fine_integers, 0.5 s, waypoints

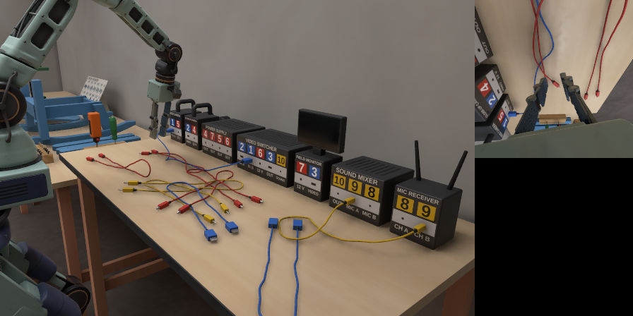R 509 158 103, -8 23 -97, -95 -31 0, 34. Base. Camera -68 -1044 415, 58 76 -30, 79 -61 0
50929,15833,10331,-24215,17508,3001,3400,0,0,0

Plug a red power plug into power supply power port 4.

49665,23180,8772,-28438,9860,4419,3399,-6,2,0
